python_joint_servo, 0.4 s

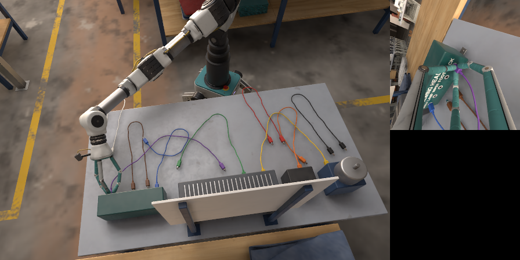R joints -43 54 106 35 -103 60 -52, 27 -1071 60, 46 -63 -62, -36 51 -78, 7, tips 0 -2 196, 9 8 199, -12 9 199. Torso joints 220. Base. Camera 506 -1121 1039, -27 40 -87, 88 47 -6
arm.servo_j([-0.743, 0.947, 1.857, 0.611, -1.803, 1.047, -0.899])
arm.gripper.move(0.007)
arm.move_thumb(0.000, -0.002, 0.196)
arm.move_index(0.009, 0.008, 0.199)
arm.move_middle(-0.012, 0.009, 0.199)
torso.move(0.220)
base.move(0.000, 0.000, 0.000)

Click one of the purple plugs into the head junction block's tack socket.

arm.servo_j([-0.742, 0.910, 1.852, 0.670, -1.799, 1.050, -0.881])
arm.gripper.move(0.006)
arm.move_thumb(0.000, -0.004, 0.196)
arm.move_index(0.010, 0.009, 0.199)
arm.move_middle(-0.012, 0.010, 0.199)
base.move(0.000, 0.000, 0.001)
